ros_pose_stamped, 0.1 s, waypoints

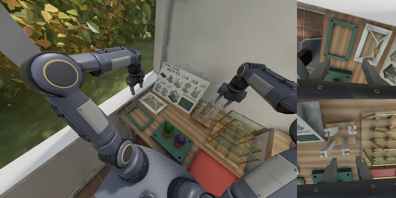R 559 -171 266, 0 0 -100, -24 -97 0, 40. L 402 318 285, 0 0 -100, 99 -12 0, 68. Base. Camera 40 37 740, 56 30 -77, 48 -88 0
right_pose: {position: {x: 0.5586, y: -0.1710, z: 0.2661}, orientation: {x: 0.993, y: -0.119, z: -0.001, w: 0.001}}
right_gripper: {position: 0.0396}
left_pose: {position: {x: 0.4023, y: 0.3182, z: 0.2850}, orientation: {x: 0.748, y: 0.664, z: 0.001, w: 0.002}}
left_gripper: {position: 0.0685}
base: {forward: 0.0000, left: 0.0000, turn_left: 0.000}

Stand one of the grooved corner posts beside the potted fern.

right_pose: {position: {x: 0.5594, y: -0.1682, z: 0.2241}, orientation: {x: 0.993, y: -0.115, z: 0.001, w: 0.002}}
left_pose: {position: {x: 0.4025, y: 0.3185, z: 0.2847}, orientation: {x: 0.748, y: 0.664, z: 0.001, w: 0.002}}
base: {forward: 0.0000, left: 0.0004, turn_left: 0.001}
